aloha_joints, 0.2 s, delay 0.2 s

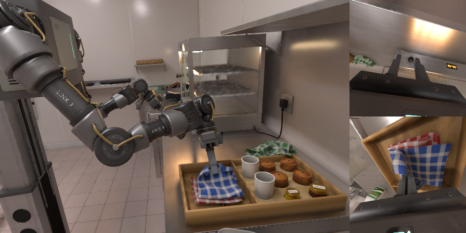R joints 30 10 -21 81 -22 -111 44, 576 -294 80, 6 -45 -89, 18 88 -43, 3. L joints 1 -7 3 121 -3 -86 -9, 506 231 121, 58 -7 -81, 12 99 0, 35. Torso joints 944. Base. Camera 363 -861 456, 16 94 -30, 98 -19 -7
[0.014, -0.115, 0.055, 2.119, -0.058, -1.509, -0.148, 0.32, 0.527, 0.179, -0.363, 1.410, -0.391, -1.942, 0.768, 0.02, 0.944, 0.000, 0.000, 0.000]

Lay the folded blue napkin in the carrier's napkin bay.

[0.013, -0.115, 0.056, 2.119, -0.058, -1.509, -0.149, 0.32, 0.603, 0.143, -0.497, 1.227, -0.365, -1.936, 0.856, 0.00, 0.944, 0.000, 0.000, 0.000]
